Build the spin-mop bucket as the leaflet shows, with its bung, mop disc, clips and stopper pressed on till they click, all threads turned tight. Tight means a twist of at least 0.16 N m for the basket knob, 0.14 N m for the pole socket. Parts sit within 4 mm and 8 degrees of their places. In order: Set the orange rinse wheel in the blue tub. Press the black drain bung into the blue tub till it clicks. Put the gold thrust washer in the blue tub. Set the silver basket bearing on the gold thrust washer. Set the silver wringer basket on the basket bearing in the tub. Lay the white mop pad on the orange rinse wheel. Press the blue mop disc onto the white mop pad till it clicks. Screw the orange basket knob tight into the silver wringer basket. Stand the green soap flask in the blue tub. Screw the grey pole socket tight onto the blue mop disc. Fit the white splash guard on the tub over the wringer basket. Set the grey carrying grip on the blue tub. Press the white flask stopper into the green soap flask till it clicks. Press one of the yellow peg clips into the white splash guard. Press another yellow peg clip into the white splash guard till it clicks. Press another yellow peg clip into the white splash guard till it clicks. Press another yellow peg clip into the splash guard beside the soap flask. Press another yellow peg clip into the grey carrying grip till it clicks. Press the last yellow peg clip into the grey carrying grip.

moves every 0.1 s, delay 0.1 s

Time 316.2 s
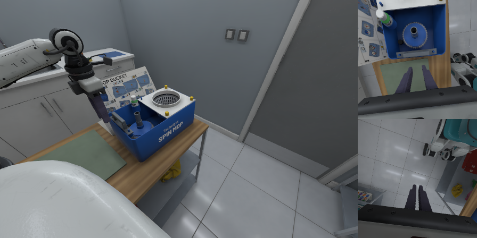C540 R599566249498600501414498551008e622521180 L419585345500600501578500437032e375533286 E534540

L456521481500496500500e488496458
L455521481500495501500
L455520482500495501500
L455520482499495500500
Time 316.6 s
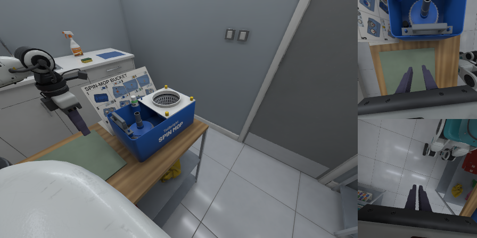C540 R599566249498600501414498551008e622521180 L402594338500600501582500442032e371531267 E534540

L455520482500496500500e498501468
L455521482500496500500e499504470
L456521482500495500500
L456520482500495501500
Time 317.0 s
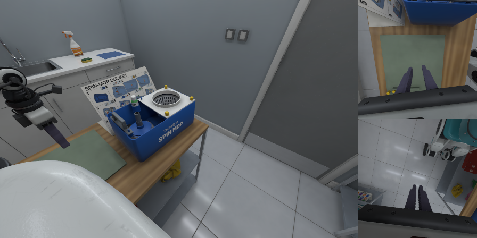C540 R599566249498600501414498551008e622521180 L379604329501600500586499449032e370532254 E534540

L455520482500495501500
L455520481500495501500e501507486
L455521481500495501500
L455521482500496500500
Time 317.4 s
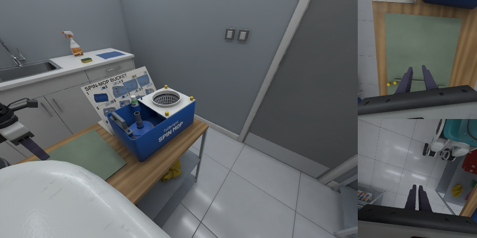C540 R599566249498600501414498551008e622521180 L362612322501600500589500455032e371534247 E534540

L456520482500496500500
L457520482500495501500e500511497
L458520483500495501500
L462518485500496501500
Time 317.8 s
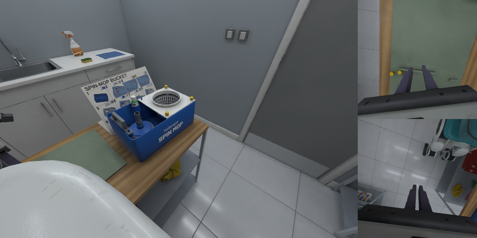C540 R599566249498600501414498551008e622521180 L340623313501600500592499462032e371538247 E534540

L469516488500497501500
L478514491500498501500
L487511495
L494508498
